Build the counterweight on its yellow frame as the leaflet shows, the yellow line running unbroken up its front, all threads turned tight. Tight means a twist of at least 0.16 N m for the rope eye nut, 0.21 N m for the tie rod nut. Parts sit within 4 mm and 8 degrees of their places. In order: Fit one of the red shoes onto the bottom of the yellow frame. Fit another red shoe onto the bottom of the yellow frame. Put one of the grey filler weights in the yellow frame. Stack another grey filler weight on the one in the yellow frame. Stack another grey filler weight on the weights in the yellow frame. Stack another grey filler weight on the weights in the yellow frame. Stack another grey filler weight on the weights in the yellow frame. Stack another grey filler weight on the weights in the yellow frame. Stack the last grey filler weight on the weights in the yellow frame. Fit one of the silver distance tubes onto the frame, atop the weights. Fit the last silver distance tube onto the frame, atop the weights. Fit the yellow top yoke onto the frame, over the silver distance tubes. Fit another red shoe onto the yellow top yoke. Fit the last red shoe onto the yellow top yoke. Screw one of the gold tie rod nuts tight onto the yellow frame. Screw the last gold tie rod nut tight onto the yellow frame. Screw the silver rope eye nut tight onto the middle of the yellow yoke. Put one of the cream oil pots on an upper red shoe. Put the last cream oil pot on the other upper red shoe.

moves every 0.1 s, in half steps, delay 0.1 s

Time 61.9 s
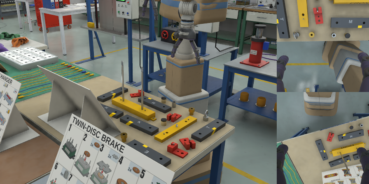C524 R513569666500600500545500411126t500426646i500574647e494492715 L554607590500600501427500568126t500575646i500426647e597515569

hold
hold
L501496504
L501494506
L503494507
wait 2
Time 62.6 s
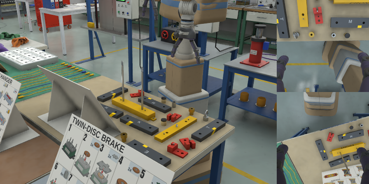C524 R513569666500600500545500411126t500426646i500574647e494492715 L554606590500600501427500568126t500575646i500426647e597515569

hold
B501502500
B503508499
B506518496
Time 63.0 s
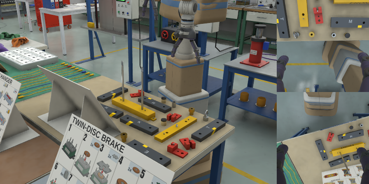C524 R513569665500600500545500411126t500426646i500574647e494492714 L554606589500600500427500569126t500575646i500426647e597515567

B510530494
L501500496500500500500 B513540493
B516548492
L503498497 B518554490
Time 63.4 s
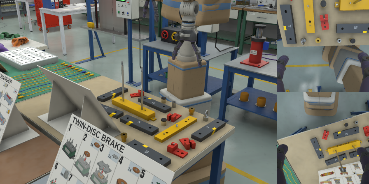C524 R515569649500600500543500410126t500426646i500574647e497492699 L554606573500600500429500570126t500575646i500426647e596515550

B521561489
B522564488
B522565488
B521563489
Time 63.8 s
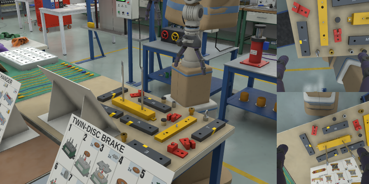C524 R516569627500600500540500408126t500426646i500574647e500492680 L553606549500600500431500572126t500575646i500426647e595515529

B521561489
B518553490
B516546492
B513538494
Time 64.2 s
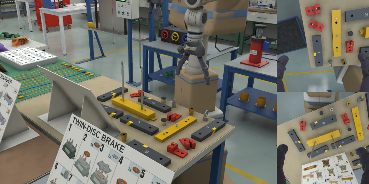C524 R517569601500600500537500407126t500426646i500574647e502492653 L551606522500600501433500574126t500575646i500426647e592515497

B509529495
B505517497
hold
hold
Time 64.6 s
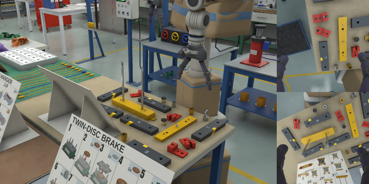C524 R518569593500600500536500407126t500426646i500574647e502492645 L551606513500600501434500575126t500575646i500426647e591515489

hold
hold
hold
hold
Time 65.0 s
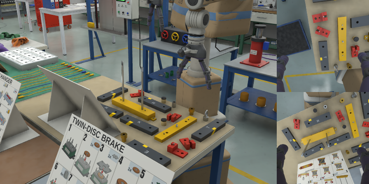C524 R517569593500600500536500407126t500426646i500574647e503492644 L551606514500600500434500575126t500575646i500426647e592515489

hold
hold
hold
R501502504 L501502504e502514498
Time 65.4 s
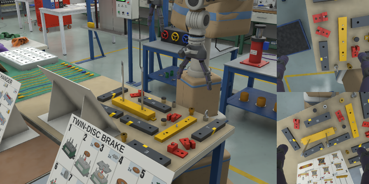C524 R517569593500600500536500407126t500426646i500574647e503492644 L551606514500600500434500575126t500575646i500426647e591515489

R502514502e505516495 L502512502e505536497
R503528503e503528497 L502526500e507556497
R503538503e501540496 L502538502e505564497
R501550504e499550496 L501550504e500570498
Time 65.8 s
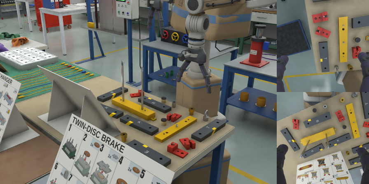C524 R518575593500600500536500407126t500426646i500574647e503498644 L551612514500600500434500575126t500575646i500426647e592525488

R501550504e499548496 L501548504e502566498
R501542504e501542496 L502540502e502556498
R501532504e502536498 L502532502e502546498
R501534504e502538498 L503534503e502546500
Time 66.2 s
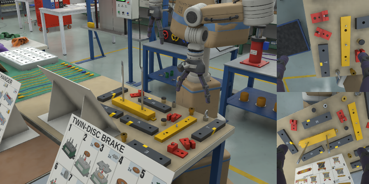C524 R517584593500600500536500407126t500426646i500574647e503507644 L551622514500600500434500575126t500575646i500426647e593537488

R501536504e503540497 L503536505e500544500
R501538504e503542497 L501538504e498544500
R502542502e503546497 L499540504e498544500
R502542502e503546497 L500540502e500546500
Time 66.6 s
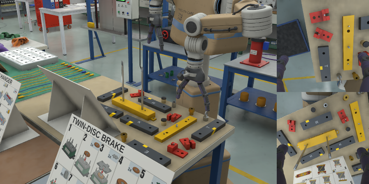C524 R517593593500600500536500407126t500426646i500574647e503516644 L551630514500600500434500575126t500575646i500426647e593546488

R503542505e503544497 L502540502e500546500
R503542505e500544498 L502540502e500544500
R501536504e500542498 L501534504e498540500
R501498504e504504499 L502496502e500504500
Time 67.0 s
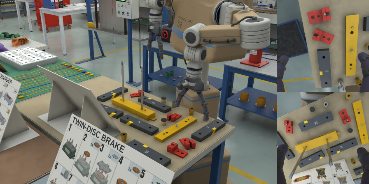C524 R518602593500600500536500407126t500426646i500574647e502525644 L551639514500600500434500575126t500575646i500426647e593556488

Re503484497 Le500484500
hold
hold
hold
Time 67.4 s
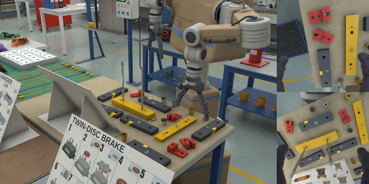C524 R518600594500600500536500407126t500426646i500574647e502523644 L551637514500600500434500575126t500575646i500426647e593553488

hold
L501486504
L501470504e502482500
L502448502e504458501
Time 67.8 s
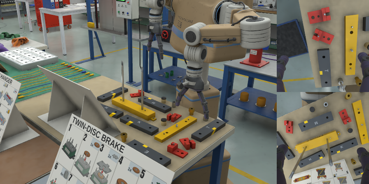C524 R517600593500600500536500407126t500426646i500574647e502523644 L551635514500600500434500575126t500575646i500426647e593552488

L502430502e505442503
L501432504e505442505
L503450505e503454507
L502484502e497478503
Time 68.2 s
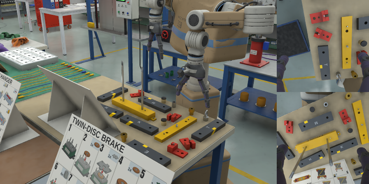C524 R517600594500600500536500407126t500426646i500574647e502523644 L551622514500600500434500575126t500575646i500426647e595541489

L502514502e494494501
L502530502
L500528502
L501516504
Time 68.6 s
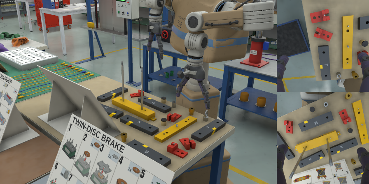C524 R517600593500600500536500407126t500426646i500574647e502523644 L551627514501600500434500575126t500575646i500426647e593541489

L501504504500500502500
hold
hold
R493504521t500505500i500494500e489498514
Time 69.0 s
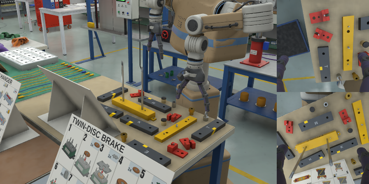C524 R518600593500600500536500407126t500426646i500574647e502523644 L551628514500600500434500575126t500575646i500426647e594542489

R484514544t500512500i500488500e476490534
R478532565499502504500t500511500i500489500e467488548 L501496504
R473550578499504506500t500510499i500490499e464490554
R473564580498504508500t500507500i500489500e461508547
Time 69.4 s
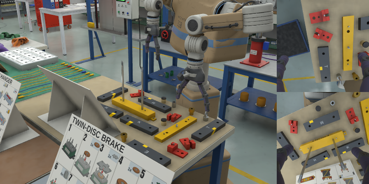C524 R513607605497600500535501406106t500439646i500561647e496521653 L551628514500600500434500575126t500575646i500426647e594542489

R475574577496506509500t500506500i500489500e461530537
R476580573496506511500t500505500i500488500
R476582573497506514500t500506500i500489500
R477582569497508516500t500507500i500489500
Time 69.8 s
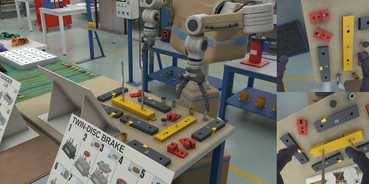C524 R507624620489599497531501405084t500446646i500547647e488529660 L551628514500600500434500575126t500575646i500426647e594542489

R478586565495508513500t500508500i500489500
R479588561495506513500t500508500i500495500
R481590559496506511500t500508500i500495500
R485586552496504509500t500508500
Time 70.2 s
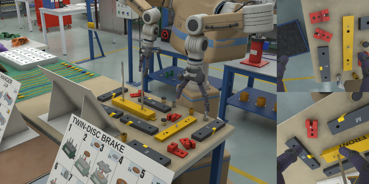C524 R502644633480598495526500403065t500456646i500538647e482544663 L551628514500600500434500575126t500575646i500426647e594542489

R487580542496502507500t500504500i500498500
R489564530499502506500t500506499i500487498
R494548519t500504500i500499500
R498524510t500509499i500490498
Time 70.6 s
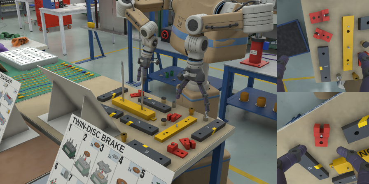C524 R499658639476597494525500403050t500463646i500530646e481557666 L551628514500600500434500575126t500575646i500426647e594542489

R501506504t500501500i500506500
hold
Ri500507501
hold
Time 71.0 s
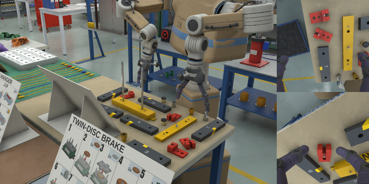C524 R499659640476597494525500403053t500465646i500535646e481558667 L551628514500600500434500575126t500575646i500426647e594542489

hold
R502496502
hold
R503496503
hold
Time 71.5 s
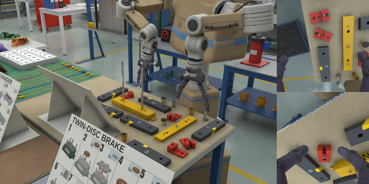C524 R499659640476597494525500403055t500465646i500536647e481558666 L551628514500600500434500575126t500575646i500426647e594542489

hold
hold
R502482502
R500470502
R486484497
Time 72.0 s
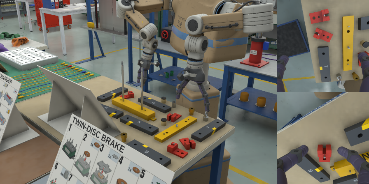C524 R499657640476597494525500403055t500465646i500536647e480556666 L551628514500600500434500575126t500575646i500426647e594542489

R469506491500498500500
R448528483500492500500
R437538480500490500500
R446538484498492500500
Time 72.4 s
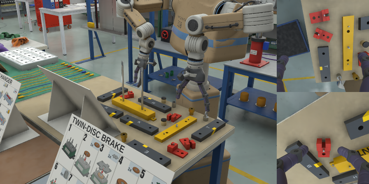C524 R491660637477597494528501404055t500465646i500536647e479558672 L551628514500600500434500575126t500575646i500426647e594542489

R465536490
R484536497e503542515
R496538501e504542511
R501534504e505534505
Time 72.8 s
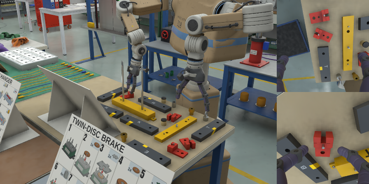C524 R485668634477597493530500405055t500465646i500536647e479566675 L551628514500600500434500575126t500575646i500426647e594542489

R502524502500498502500e504522501
hold
hold
hold
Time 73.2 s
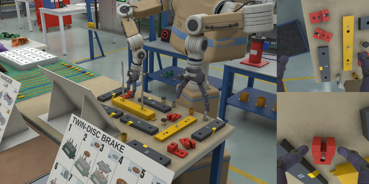C524 R485672634477597493531500405055t500465646i500536647e480568675 L551628514500600500434500575126t500575646i500426647e594542489

R502498502
Rt500505500i500495500
hold
Ri500495500
Rt500504500i500495500
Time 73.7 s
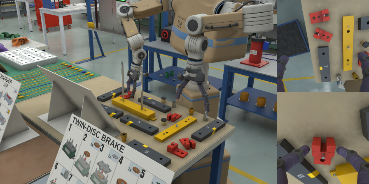C524 R485673634477597493531500405047t500469646i500532647e480568675 L551628514500600500434500575126t500575646i500426647e594542489

Rt500504500i500495500
R502498502t500504500i500495500
Rt500504500i500495500
Rt500501500i500499500
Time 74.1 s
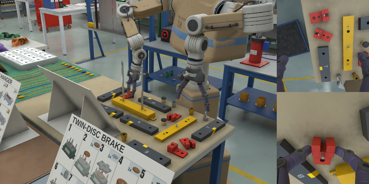C524 R485673634477597493531500405036t500474646i500526647e480568675 L551628514500600500434500575126t500575646i500426647e594542489

Rt500510497i500484495
Rt500521492i500468487
Rt500530487i500458478
Ri500459479
Ri500459478
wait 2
R502476502
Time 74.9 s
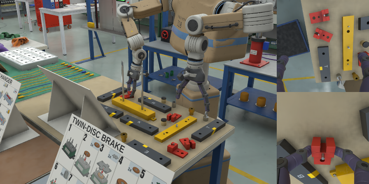C524 R485673634477597493531500405033t500475645i500525646e480568675 L551628514500600500434500575126t500575646i500426647e594542489

R502450502500498500500
R500420500503482497500
R499400496507462495500
R500398492510444494500e494412511
